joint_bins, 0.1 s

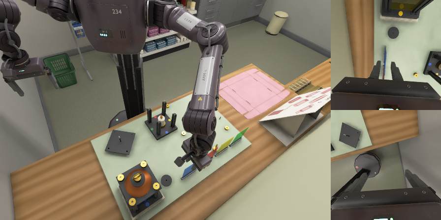R joints 146 51 -136 124 -74 27 129, 403 -248 322, 0 0 -100, 41 -91 0, 110. L joints 99 37 -126 58 -66 22 58, 601 367 149, 0 0 -100, -83 -56 0, 28. Torso joints 821. Base. Camera 867 232 818, -62 3 -78, -3 100 6

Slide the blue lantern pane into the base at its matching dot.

128 128 128 128 128 128 128 255 126 128 128 126 129 128 127 66 128 128 128 128
